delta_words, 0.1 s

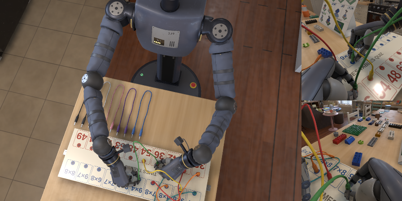R -73 1230 144, 58 81 0, 0 -1 -100, 0, tips 14 36 124, 16 56 126, 7 45 63, -10 43 56, -22 42 51. L 13 1230 204, -48 81 34, 58 1 81, 0, tips 11 -36 124, 17 -56 126, 7 -45 62, -10 -43 55, -22 -41 50. Base. Camera 1291, -1 93 37, 100 1 0

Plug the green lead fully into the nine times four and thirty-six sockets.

R right 0t499500500i500499500m500500501r500500501l500500500 L right 0t505491497i501507497m500501505r500500503l501500501 B500500500
